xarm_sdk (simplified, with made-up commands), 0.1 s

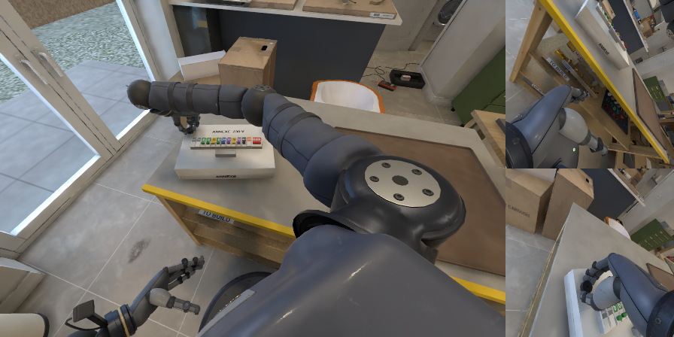R 666 -247 80, 1 0 -100, 19 -98 1, 19, tips 15 26 124, 24 61 125, 6 60 125, -10 43 56, -22 42 50. L 236 10 23, -60 -78 -18, -76 49 42, 96, tips 15 12 123, 21 -106 124, 4 -106 125, -13 -107 122, -28 -104 102. Base. Head -43 53. Camera 105 -50 546, 44 -41 -80, -68 -73 0
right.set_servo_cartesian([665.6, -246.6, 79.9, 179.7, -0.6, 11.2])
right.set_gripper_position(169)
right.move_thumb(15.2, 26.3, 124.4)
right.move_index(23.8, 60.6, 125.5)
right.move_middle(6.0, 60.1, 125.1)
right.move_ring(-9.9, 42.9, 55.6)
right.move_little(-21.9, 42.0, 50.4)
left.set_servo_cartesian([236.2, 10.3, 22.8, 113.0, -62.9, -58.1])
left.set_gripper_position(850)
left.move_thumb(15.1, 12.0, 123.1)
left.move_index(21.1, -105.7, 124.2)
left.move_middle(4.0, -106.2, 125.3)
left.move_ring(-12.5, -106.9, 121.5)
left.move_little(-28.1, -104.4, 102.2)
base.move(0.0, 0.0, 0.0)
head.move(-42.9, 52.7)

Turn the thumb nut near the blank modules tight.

right.set_servo_cartesian([664.7, -245.9, 79.8, 179.8, 0.2, 11.7])
right.set_gripper_position(200)
right.move_thumb(16.2, 24.3, 124.4)
right.move_index(23.8, 63.6, 125.5)
right.move_middle(6.0, 61.3, 124.9)
right.move_ring(-10.1, 43.2, 55.5)
right.move_little(-21.6, 42.0, 50.3)
left.set_servo_cartesian([235.9, 9.7, 22.9, 113.1, -62.9, -58.2])
base.move(0.1, 0.0, 0.0)
head.move(-42.8, 52.7)
